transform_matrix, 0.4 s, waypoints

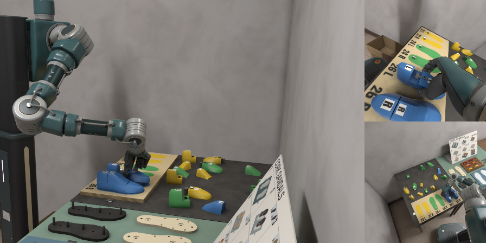R 100 -390 46, -9 24 -97, 93 36 1, 48, tips 15 14 124, 24 75 125, 7 78 125, -10 43 56, -22 42 50. Base. Camera -818 -1234 511, 81 55 -21, 57 -82 4
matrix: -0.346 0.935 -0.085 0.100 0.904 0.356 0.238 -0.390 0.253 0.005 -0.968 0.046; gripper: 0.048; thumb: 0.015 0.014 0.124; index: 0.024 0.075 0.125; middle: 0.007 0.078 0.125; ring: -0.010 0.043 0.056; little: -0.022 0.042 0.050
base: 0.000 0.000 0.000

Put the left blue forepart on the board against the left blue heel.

matrix: -0.345 0.935 -0.084 0.100 0.904 0.355 0.237 -0.389 0.252 0.006 -0.968 0.036; gripper: 0.033; thumb: 0.017 0.043 0.117; index: 0.023 0.060 0.122; middle: 0.006 0.063 0.121; little: -0.021 0.041 0.051
